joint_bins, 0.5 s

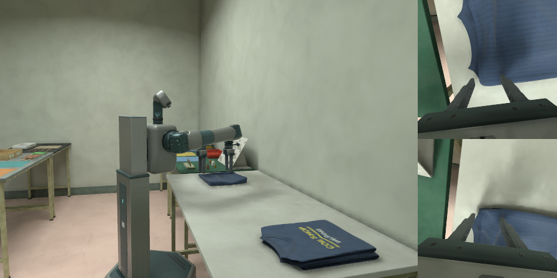R joints 97 1 -107 64 -77 81 79, 688 49 44, -1 -4 -100, -30 -95 4, 72. L joints 84 36 -87 125 87 -90 71, 477 116 45, -2 -4 -100, -30 -95 5, 75. Torso joints 611. Base. Camera -736 -1637 520, 58 80 -11, 81 -59 1

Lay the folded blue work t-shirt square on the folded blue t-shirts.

125 122 125 120 126 130 127 144 122 132 128 127 124 134 122 143 128 128 128 128
